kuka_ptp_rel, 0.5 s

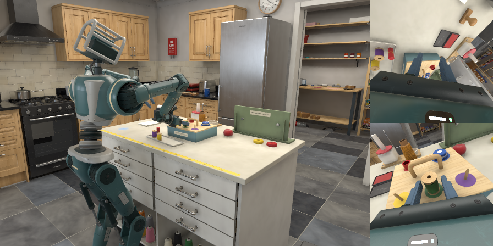R joints 103 11 -139 104 -160 79 137, 579 -106 100, 93 -15 -34, -16 -99 0, 46. L joints 121 51 -124 108 -91 46 155, 544 198 199, 50 -26 -83, 87 19 46, 40. Torso joints 445. Base. Camera -676 -1271 512, 71 66 -23, 68 -73 0

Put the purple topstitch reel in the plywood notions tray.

R: PTP_REL {A1 6.08, A2 2.28, A3 4.96, A4 7.11, A5 10.99, A6 -3.30, A7 -6.75}
L: PTP_REL {A1 -0.06, A2 0.00, A3 0.00, A4 -0.10, A5 0.07, A6 -0.04, A7 -0.12}
